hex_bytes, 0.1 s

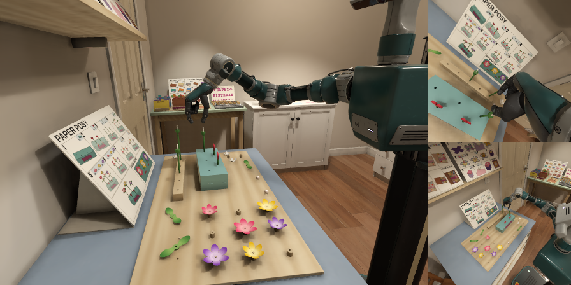R -71 199 859, -1 100 0, -98 -1 -19, 16, tips 15 25 124, 15 68 126, 7 43 74, -10 40 66, -21 39 59. Base. Camera 404, -1 32 95, 100 3 0

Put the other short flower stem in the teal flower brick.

8C38C684180380A7FFD57800800800800800800800800800800800800800800800800800800
